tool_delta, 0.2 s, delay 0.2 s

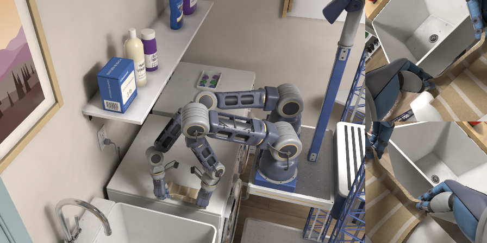R -90 1335 1077, 29 92 25, -16 31 -94, 0, tips 13 33 106, 20 42 106, 2 39 106, -10 39 102. L 56 1335 1033, -7 92 38, 31 -35 89, 0, tips 11 -33 105, 16 -42 105, 2 -39 105, -11 -39 102. Camera 1377, -1 64 77, 100 1 0

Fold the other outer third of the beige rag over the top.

R498476429493499499500t502525489i495486494m501492496 L531524436507500501500t505478491i500513494m502507496r500500500
